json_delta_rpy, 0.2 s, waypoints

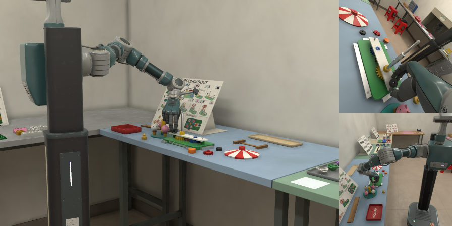R 159 -565 57, 0 -1 -100, -78 63 -1, 26, tips 15 27 124, 24 68 125, 6 68 126, -10 42 56, -22 42 51. Base. Camera -1556 307 424, 89 -44 -15, -44 -90 0

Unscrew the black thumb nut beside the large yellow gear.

{"arm": {"position": {"x": -1.9, "y": -0.3, "z": -1.0}, "rotation": {"roll": 0.4, "pitch": -0.5, "yaw": -28.5}, "grip": 0.30, "thumb": {"thumb_x": 0.0, "thumb_y": -1.6, "thumb_z": 0.0}, "index": {"index_x": 0.0, "index_y": 1.5, "index_z": 0.3}, "middle": {"middle_x": 0.0, "middle_y": 1.9, "middle_z": -1.1}, "ring": {"ring_x": -0.3, "ring_y": 0.6, "ring_z": -0.2}, "little": {"little_x": 0.4, "little_y": 0.0, "little_z": 0.1}}, "base": {"forward": 0.0, "left": 0.1, "turn_left": 0.0}}
